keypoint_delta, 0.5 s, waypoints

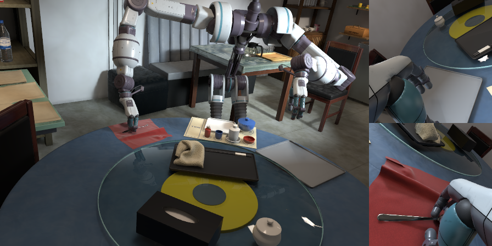R -209 791 1524, 0 100 1, 35 1 -94, 13, tips 24 35 133, 26 81 135, 9 55 93. L 603 588 1472, 0 100 -1, 4 1 100, 77, tips 21 -9 153, 30 -106 155, 6 -106 155. Base. Camera 794, 4 43 90, 100 -9 0

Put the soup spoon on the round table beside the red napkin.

R498500504501500496498500504t500500500i500500500m500500500 L500500500500500504500500495t500500500i500500500m500500500 B500500500
